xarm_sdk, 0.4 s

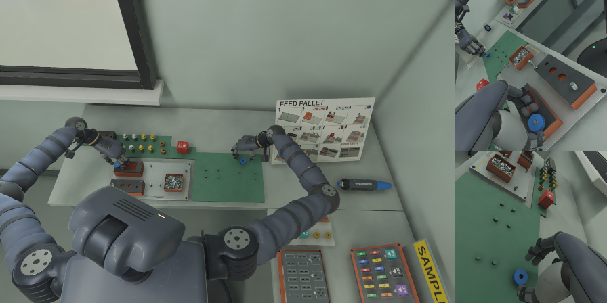R 533 -339 45, 0 0 -100, 38 93 0, 41, tips 15 19 125, 24 75 126, 6 75 126, -10 40 66, -21 39 60. L 539 195 63, 0 0 -100, 32 95 0, 33, tips 16 -23 125, 24 -71 126, 6 -70 126, -10 -40 62, -21 -39 56. Camera -82 -153 1062, 54 -10 -84, -11 -99 5
right.set_servo_cartesian([533.2, -339.4, 45.1, 179.9, 0.1, 157.9])
right.set_gripper_position(359)
right.move_thumb(15.0, 19.1, 124.7)
right.move_index(23.6, 74.7, 125.8)
right.move_middle(6.3, 74.6, 125.7)
right.move_ring(-9.9, 40.3, 66.4)
right.move_little(-21.1, 38.8, 59.7)
left.set_servo_cartesian([538.7, 194.7, 63.2, 179.9, -0.2, 161.2])
left.set_gripper_position(290)
left.move_thumb(16.1, -22.8, 124.7)
left.move_index(24.3, -70.7, 125.6)
left.move_middle(5.8, -70.2, 125.5)
left.move_ring(-9.6, -40.5, 61.9)
left.move_little(-21.5, -39.4, 56.0)

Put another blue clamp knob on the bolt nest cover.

right.set_servo_cartesian([533.1, -339.6, 45.1, 179.9, 0.1, 157.9])
right.set_gripper_position(362)
right.move_thumb(15.0, 19.1, 124.5)
right.move_index(23.6, 75.0, 125.6)
right.move_middle(7.0, 74.9, 125.2)
right.move_ring(-10.0, 39.9, 66.3)
right.move_little(-20.4, 38.8, 59.7)
left.set_servo_cartesian([537.9, 194.0, 62.0, 179.7, -0.1, 174.6])
left.set_gripper_position(288)
left.move_thumb(14.8, -22.7, 124.7)
left.move_index(24.2, -70.8, 125.6)
left.move_middle(5.5, -70.3, 125.5)
left.move_ring(-9.6, -40.4, 64.6)
left.move_little(-21.6, -39.6, 58.2)
